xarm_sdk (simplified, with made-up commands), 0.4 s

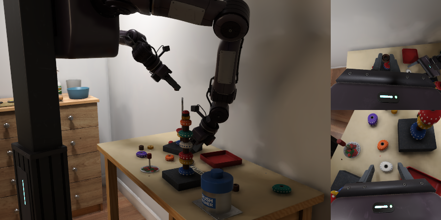R 400 -171 817, -8 57 -81, 99 14 0, 68. L 499 4 1042, 64 -30 -71, -43 -90 0, 20. Base. Camera -467 -968 1214, 67 72 -20, 73 -68 -2
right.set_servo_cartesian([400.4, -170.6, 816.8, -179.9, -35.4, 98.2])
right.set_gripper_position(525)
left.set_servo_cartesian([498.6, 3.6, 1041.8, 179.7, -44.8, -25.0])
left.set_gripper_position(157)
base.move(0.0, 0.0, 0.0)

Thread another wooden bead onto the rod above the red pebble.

right.set_servo_cartesian([400.2, -168.8, 814.2, -179.7, -35.1, 98.3])
left.set_servo_cartesian([498.9, -30.9, 1024.5, 179.8, -44.7, -25.1])
left.set_gripper_position(0)
base.move(-0.1, -0.2, 0.0)
